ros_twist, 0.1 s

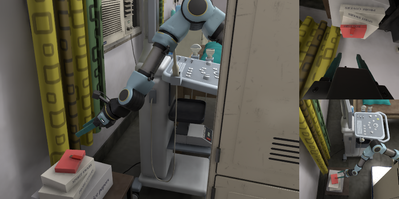R 856 19 351, 80 6 -60, -8 100 -1, 48. Camera 364 722 851, 28 -86 -42, -95 -30 -1

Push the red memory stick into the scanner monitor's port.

twist: {linear: {x: 0.008, y: 0.003, z: -0.137}, angular: {x: 0.01, y: -0.07, z: -0.50}}
gripper: {position: 0.048}
